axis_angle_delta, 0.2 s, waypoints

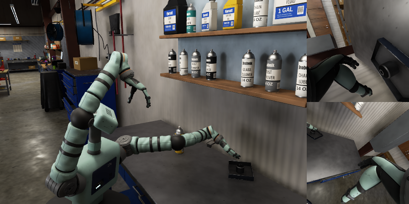R 326 26 554, -7 0 -100, 100 0 -7, 81, tips 13 -10 103, 18 89 104, 3 90 105. L 651 595 127, 69 43 -58, -53 85 0, 68, tips 13 1 104, 18 -80 106, 3 -79 105. Camera 885 -862 808, -47 85 -23, 88 47 -3

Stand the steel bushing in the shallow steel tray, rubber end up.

done
